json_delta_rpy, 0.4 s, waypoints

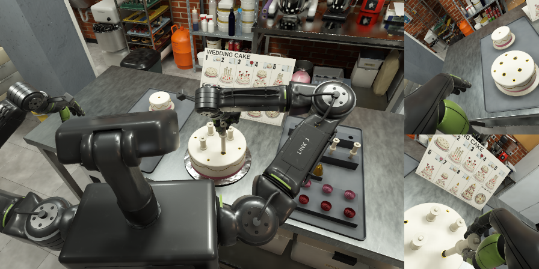R 410 -173 228, 1 -1 -100, 85 -53 1, 15, tips 15 31 124, 24 61 126, 6 60 125, -10 43 56, -22 42 51. L 442 348 251, -1 0 -100, -100 1 1, 96, tips 15 12 123, 21 -106 124, 4 -106 125, -13 -107 122, -28 -104 102. Base. Camera -220 -146 826, 71 5 -70, 1 -100 -7

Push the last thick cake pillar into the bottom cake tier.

{"right": {"position": {"x": -0.6, "y": -1.5, "z": -7.9}, "rotation": {"roll": 0.8, "pitch": -0.4, "yaw": 0.0}, "grip": 0.00, "thumb": {"thumb_x": 0.9, "thumb_y": 11.5, "thumb_z": -3.1}, "index": {"index_x": -1.1, "index_y": -5.7, "index_z": -1.6}, "middle": {"middle_x": -0.3, "middle_y": -6.0, "middle_z": -2.4}, "ring": {"ring_x": -0.1, "ring_y": 0.2, "ring_z": -0.1}, "little": {"little_x": 0.3, "little_y": 0.0, "little_z": -0.1}}, "left": {"position": {"x": -0.1, "y": -0.1, "z": 0.1}, "rotation": {"roll": 0.1, "pitch": 0.0, "yaw": 0.0}}, "base": {"forward": -0.1, "left": 0.0, "turn_left": 0.0}}
